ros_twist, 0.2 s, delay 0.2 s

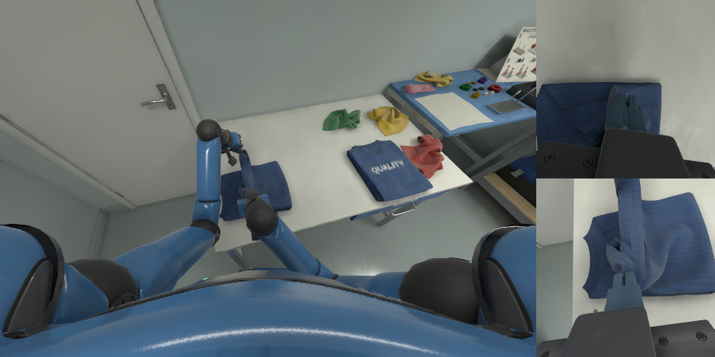R 394 68 987, 64 23 -74, 30 -95 -4, 2. L 622 126 990, 44 -26 -86, 11 -94 33, 3. Base. Head 0 57. Camera 100 0 1572, 54 0 -84, 0 -100 0

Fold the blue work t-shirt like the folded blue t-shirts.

right_twist: {linear: {x: 0.007, y: 0.039, z: -0.119}, angular: {x: -0.13, y: 0.26, z: -0.05}}
right_gripper: {position: 0.003}
left_twist: {linear: {x: -0.001, y: 0.046, z: -0.117}, angular: {x: -0.16, y: 0.18, z: -0.04}}
left_gripper: {position: 0.003}
cmd_vel: {linear: {x: 0.000, y: 0.000}, angular: {z: 0.00}}
head: {pan: 0.00, tilt: 0.00}
